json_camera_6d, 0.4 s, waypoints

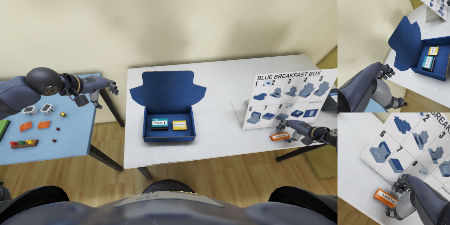R 591 113 737, 0 53 85, -18 -84 52, 50, tips 15 14 124, 21 79 126, 4 80 125, -12 81 122, -28 82 109. L -249 -55 580, 1 48 88, -57 72 -39, 69, tips 15 -5 124, 21 -89 125, 4 -89 125, -13 -89 122, -28 -91 109. Base. Head 0 58. Camera 725, 0 -53 -85
{"right": {"position": [0.591, 0.113, 0.737], "rotation": [-0.983, 0.154, -0.098, -0.182, -0.836, 0.517], "gripper": 0.050, "thumb": [0.015, 0.014, 0.124], "index": [0.021, 0.079, 0.126], "middle": [0.004, 0.080, 0.125], "ring": [-0.012, 0.081, 0.122], "little": [-0.028, 0.082, 0.109]}, "left": {"position": [-0.249, -0.055, 0.580], "rotation": [0.818, 0.502, -0.279, -0.575, 0.720, -0.390], "gripper": 0.069, "thumb": [0.015, -0.005, 0.124], "index": [0.021, -0.089, 0.125], "middle": [0.004, -0.089, 0.125], "ring": [-0.013, -0.089, 0.122], "little": [-0.028, -0.091, 0.109]}, "base": [0.000, 0.000, 0.000], "head": [0.002, 1.018]}

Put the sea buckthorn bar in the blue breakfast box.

{"right": {"position": [0.591, 0.124, 0.757], "rotation": [-0.983, 0.155, -0.096, -0.182, -0.837, 0.517], "gripper": 0.050, "thumb": [0.015, 0.014, 0.124], "index": [0.021, 0.079, 0.126], "middle": [0.004, 0.080, 0.125], "ring": [-0.012, 0.080, 0.122], "little": [-0.027, 0.082, 0.109]}, "left": {"position": [-0.249, -0.054, 0.580], "rotation": [0.818, 0.502, -0.279, -0.575, 0.720, -0.390], "gripper": 0.069, "thumb": [0.015, -0.005, 0.124], "index": [0.021, -0.089, 0.125], "middle": [0.004, -0.088, 0.125], "ring": [-0.013, -0.089, 0.122], "little": [-0.028, -0.090, 0.109]}, "base": [0.000, 0.000, 0.000], "head": [0.002, 1.018]}
